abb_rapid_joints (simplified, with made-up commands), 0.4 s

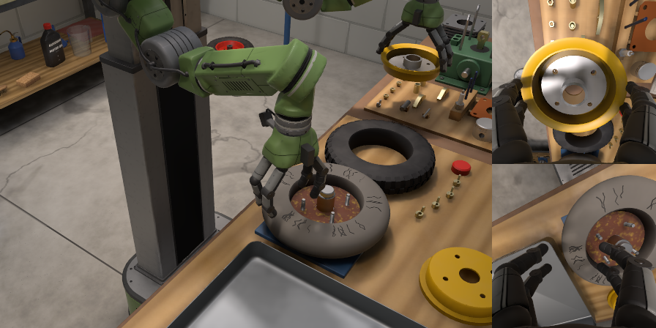R joints 8 -32 72 71 122 145 46, 422 -245 940, 0 0 -100, 38 92 0, 77, tips 19 -47 146, 18 46 147, -18 46 147, -18 -46 147. L joints 25 -19 65 72 75 -165 -130, 423 356 971, -1 0 -100, 100 -1 -1, 126, tips 18 82 141, 18 -83 141, -18 -83 141, -18 82 141. Torso joints 775. Base. Camera 770 -876 1566, -45 65 -61, 82 57 0
T_ROB_R: MoveAbsJ [8.1,-32.2,72.3,71.3,122.1,145.3,46.4], v10, fine, tool0;
T_ROB_R: g_MoveTo 77.1;
T_ROB_R: Set_thumb [18.5,-46.7,146.5];
T_ROB_R: Set_index [18.4,46.4,146.8];
T_ROB_R: Set_middle [-18.4,46.0,146.7];
T_ROB_R: Set_ring [-18.4,-46.0,146.8];
T_ROB_L: MoveAbsJ [24.7,-19.4,65.3,72.2,74.7,-164.7,-130.5], v10, fine, tool0;
T_ROB_L: g_MoveTo 126.1;
T_ROB_L: Set_thumb [18.4,82.4,141.1];
T_ROB_L: Set_index [18.4,-83.1,140.9];
T_ROB_L: Set_middle [-18.4,-82.7,141.3];
T_ROB_L: Set_ring [-18.4,82.4,141.3];
Set_torso [775.5];
Set_base [0.0,0.0,0.0];

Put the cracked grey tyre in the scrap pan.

T_ROB_R: MoveAbsJ [8.2,-28.9,61.8,74.2,128.5,136.7,52.8], v150, fine, tool0;
T_ROB_R: g_MoveTo 76.7;
T_ROB_R: Set_thumb [18.5,-46.5,146.5];
T_ROB_R: Set_index [18.4,46.7,146.8];
T_ROB_R: Set_middle [-18.4,46.4,146.7];
T_ROB_R: Set_ring [-18.4,-46.4,146.8];
T_ROB_L: MoveAbsJ [24.7,-19.7,65.9,72.0,74.9,-164.9,-130.3], v10, fine, tool0;
T_ROB_L: Set_thumb [16.5,51.6,149.0];
T_ROB_L: Set_index [21.4,-41.1,149.9];
T_ROB_L: Set_middle [-15.4,-32.7,150.3];
T_ROB_L: Set_ring [-15.4,33.4,150.3];
